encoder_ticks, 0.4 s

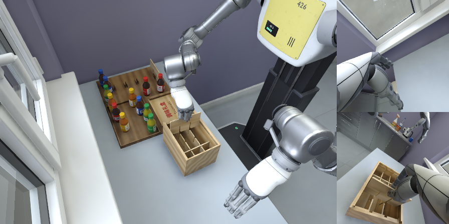R joints 32 24 -43 112 56 -73 -20, 529 13 195, 1 7 -100, 13 99 7, 0, tips 17 43 134, 18 56 135, 7 49 68, -12 47 60. L joints 16 37 2 126 28 -103 30, 566 411 332, 0 0 -100, -98 -17 0, 104, tips 9 10 133, 25 -112 135, 7 -113 135, -11 -113 131. Torso joints 842. Base. Camera 867 538 964, -28 -58 -76, -90 43 0
2409,2326,1561,3323,2688,1213,1826,0,17,43,134,18,56,135,7,49,68,-12,47,60,2235,2467,2071,3480,2362,881,2393,104,9,10,133,25,-112,135,7,-113,135,-11,-113,131,842,0,0,2048

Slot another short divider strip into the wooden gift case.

2401,2318,1535,3253,2712,1249,1732,0,20,72,119,24,26,119,7,48,68,-11,46,60,2235,2467,2071,3481,2362,881,2393,104,9,10,133,25,-112,135,7,-113,135,-11,-113,131,841,0,0,2048
